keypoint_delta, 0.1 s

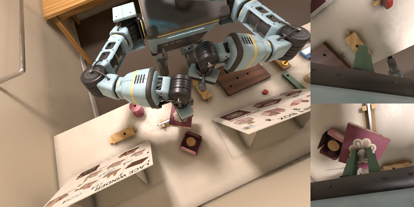R 8 649 258, -1 100 0, -38 0 92, 21. L 108 666 393, 0 100 0, -92 0 40, 0. Base. Camera 798, -14 89 43, 99 15 0

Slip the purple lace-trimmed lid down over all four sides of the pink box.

R502512495491500505512500495 L500500500496499501504499498 B500500500
